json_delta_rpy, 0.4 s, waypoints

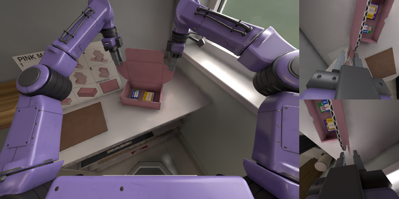R 578 -115 203, -1 6 -100, 98 -17 -2, 27. L 628 170 202, -3 -7 -100, -98 17 2, 28. Base. Head 0 52. Camera 125 0 499, 62 0 -78, 0 -100 0

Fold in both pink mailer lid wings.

{"right": {"position": {"x": -0.1, "y": 3.3, "z": -15.5}, "rotation": {"roll": 0.0, "pitch": 0.2, "yaw": -0.2}, "grip": 0.19}, "left": {"position": {"x": -0.8, "y": -1.9, "z": -15.7}, "rotation": {"roll": 0.3, "pitch": -0.2, "yaw": -0.1}, "grip": 0.17}, "base": {"forward": -0.1, "left": 0.0, "turn_left": 0.1}, "head": {"pan": 0.6, "tilt": -0.7}}
